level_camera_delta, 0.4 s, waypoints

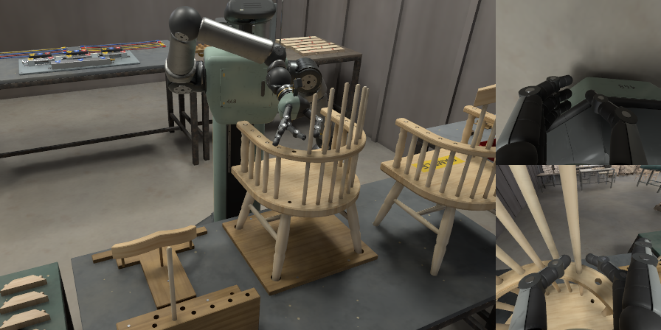R 179 492 1074, 32 37 -87, -94 -1 -35, 22, tips 0 -21 145, 23 89 140, 0 19 147, -23 93 138. L 268 1354 1842, -2 100 0, 13 0 -99, 20, tips 0 20 145, 23 -18 146, 0 -18 146, -23 -18 146. Base. Camera 1566, 1 48 88, 100 -3 0

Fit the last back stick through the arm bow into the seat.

R449492523500500500501t500500500i500514489m500501500r500508494 L500500500500500500501t500500500i500499500m500499500r500499500 B500500500
